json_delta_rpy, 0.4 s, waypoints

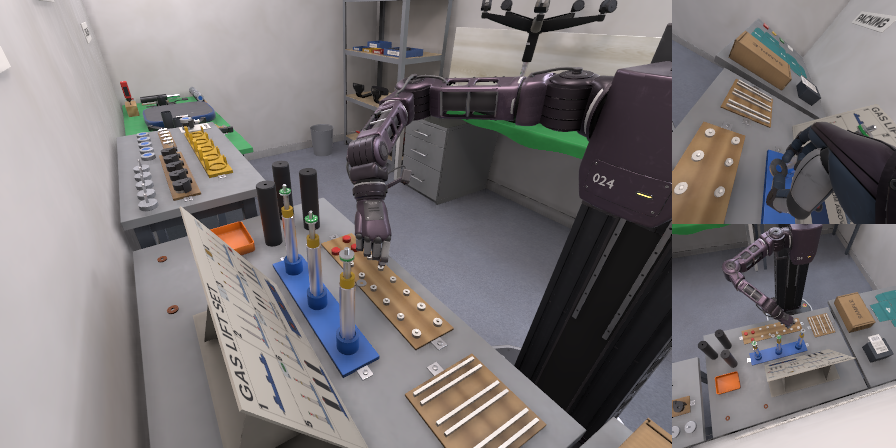R 475 -191 141, 0 0 -100, 40 92 0, 9, tips 15 24 90, 15 54 92, 5 36 57, -8 35 51, -18 34 45. Base. Camera 775 243 561, -37 -76 -54, -89 45 -2

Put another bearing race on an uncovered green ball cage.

{"arm": {"position": {"x": 69.8, "y": -49.7, "z": 106.2}, "rotation": {"roll": -0.2, "pitch": 0.4, "yaw": -29.1}, "grip": 0.07, "thumb": {"thumb_x": 0.2, "thumb_y": 1.7, "thumb_z": -1.0}, "index": {"index_x": 0.6, "index_y": -3.7, "index_z": -1.4}, "middle": {"middle_x": 0.0, "middle_y": 0.0, "middle_z": 0.1}, "ring": {"ring_x": -0.1, "ring_y": 0.0, "ring_z": 0.2}, "little": {"little_x": 0.4, "little_y": 0.0, "little_z": 0.0}}, "base": {"forward": 0.0, "left": -0.2, "turn_left": 0.0}}
